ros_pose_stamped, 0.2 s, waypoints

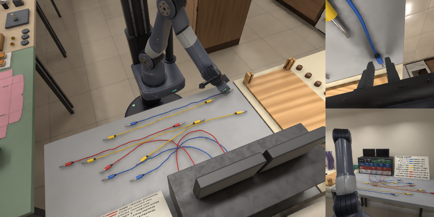R 361 322 27, 1 57 -82, -100 2 0, 26. Base. Camera 927 -212 886, -56 16 -82, 36 93 -6
pose: {position: {x: 0.3608, y: 0.3216, z: 0.0266}, orientation: {x: -0.666, y: 0.682, z: 0.211, w: 0.216}}
gripper: {position: 0.0261}
base: {forward: 0.0000, left: 0.0000, turn_left: 0.000}

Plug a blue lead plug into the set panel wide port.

pose: {position: {x: 0.3605, y: 0.3238, z: 0.0164}, orientation: {x: -0.668, y: 0.680, z: 0.211, w: 0.218}}
